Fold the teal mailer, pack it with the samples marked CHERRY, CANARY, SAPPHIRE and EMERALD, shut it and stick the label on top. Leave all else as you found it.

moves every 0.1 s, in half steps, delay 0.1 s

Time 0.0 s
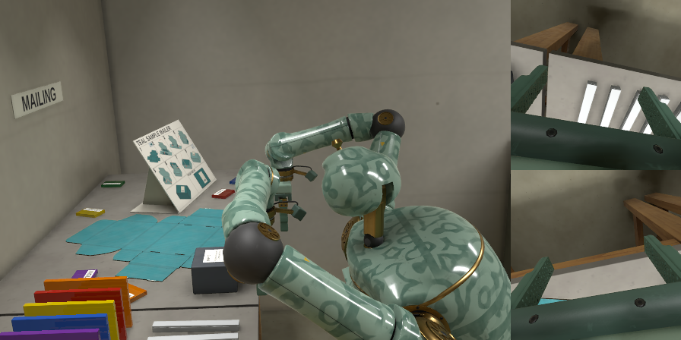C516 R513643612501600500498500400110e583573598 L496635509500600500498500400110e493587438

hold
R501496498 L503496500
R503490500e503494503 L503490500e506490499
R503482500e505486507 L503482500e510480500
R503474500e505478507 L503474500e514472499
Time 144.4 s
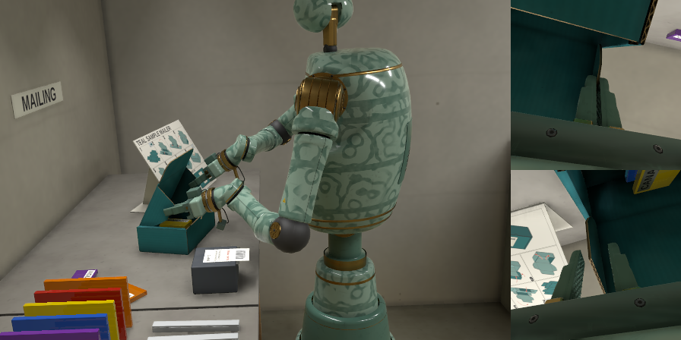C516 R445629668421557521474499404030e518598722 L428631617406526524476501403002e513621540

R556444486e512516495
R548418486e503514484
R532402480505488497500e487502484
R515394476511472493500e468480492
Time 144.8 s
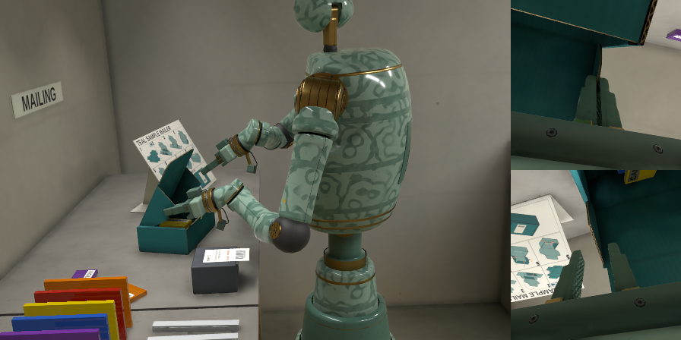C516 R455614665421558520475499403030e520601721 L428631617406525524476501403002e513621540

R492396470516456490500e451450503
R470400464521446487500e438426509
R458404460523444485500e437412507
R451408459523442485540e443414500
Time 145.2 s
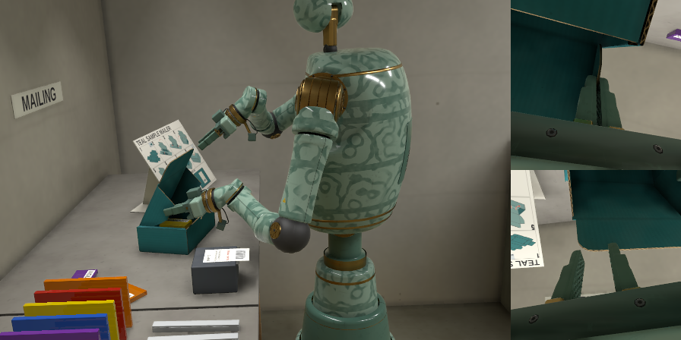C516 R451592658423563501510513401030e510591721 L428631617406525524476501403002e513621540

R448412459521442487540
R444416458520442485539
R436428455520442485500
R430444452519442487500
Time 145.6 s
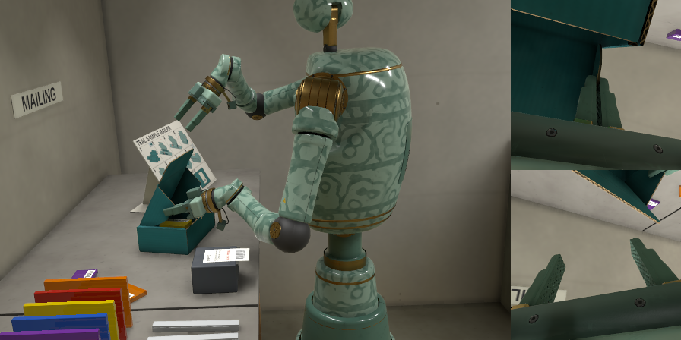C516 R437572648437575478557524422080e496569716 L428631617406525524476501403002e513621540

R441500461519442487500
R461564475521442487500e490534455
R476602488521442487500e501552464
R488612493519444487500
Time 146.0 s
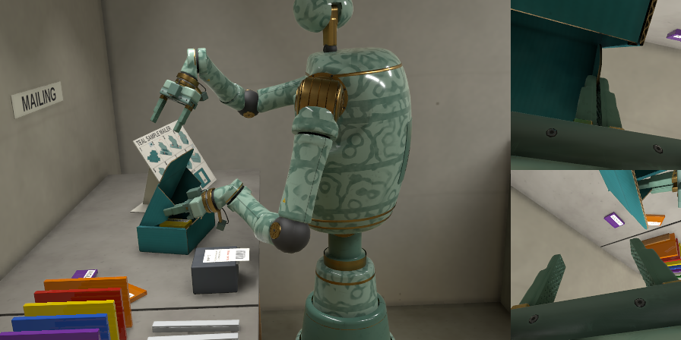C516 R428579642456583467585526454080e492569708 L428631617406525524476501403002e513621540

R495576496512462492500
R501530498
hold
hold
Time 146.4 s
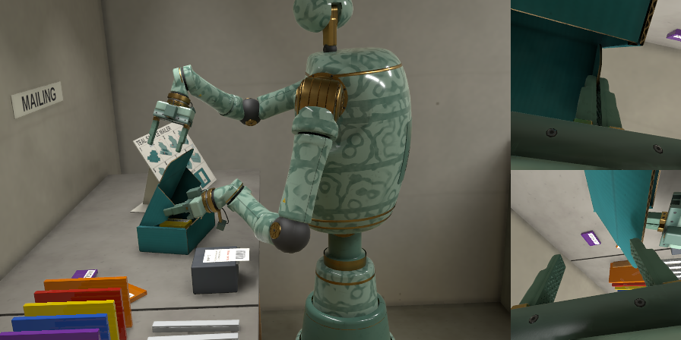C516 R428592641469588464594524476080e492576704 L428631617406525524476501403002e513621540

R510520498501500498500
R521540494501500496500
R528546492498502493500
R529546493496500492500
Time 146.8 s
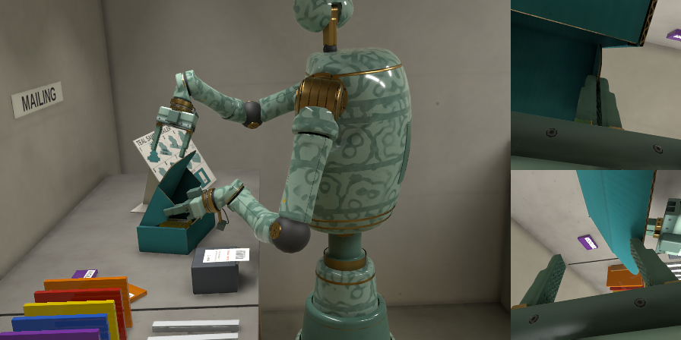C516 R431597640470588464594522476079e494578705 L428631617406525524476501403002e513621540

R525552495499500492500
R518556497499500492500
R511558499499500492500
R506558499499500492500
